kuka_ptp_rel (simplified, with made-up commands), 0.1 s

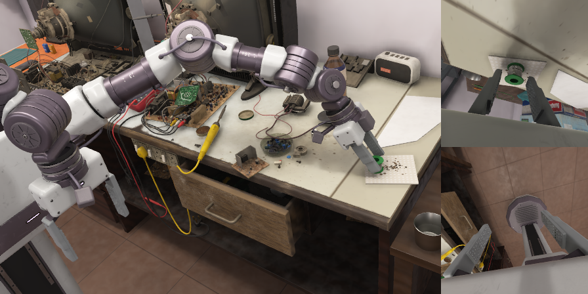R joints 154 -5 -118 104 -36 53 -150, 370 76 197, 0 0 -100, 0 -100 0, 104. L joints -59 127 23 57 -32 24 124, 632 630 25, 48 13 -87, -26 97 0, 48. Torso joints 506. Camera 946 -123 690, -61 56 -57, 76 62 -20

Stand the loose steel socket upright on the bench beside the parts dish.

R: PTP_REL {A1 -0.01, A2 -0.07, A3 -0.01, A4 -0.09, A5 0.00, A6 0.04, A7 -0.02}
L: PTP_REL {A1 1.90, A2 0.05, A3 -1.88, A4 -0.28, A5 -0.86, A6 2.70, A7 -3.34}
